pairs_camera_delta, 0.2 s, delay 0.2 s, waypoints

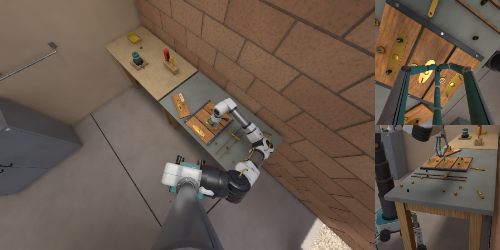R 222 0 1112, 0 37 93, -73 63 -25, 8, tips 0 -8 199, 7 5 199, -12 6 199. Base. Camera 1124, 0 -36 -93

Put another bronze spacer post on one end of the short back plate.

position x=-49 y=-68 z=+34 rotation rx=+0.6 ry=+0.5 rz=+0.3 grip=-8 thumb thumb_x=-1 thumb_y=+8 thumb_z=-3 index index_x=-12 index_y=-5 index_z=-5 middle middle_x=+15 middle_y=-7 middle_z=-6 | base forward=+0 left=+0 turn_left=+0.0
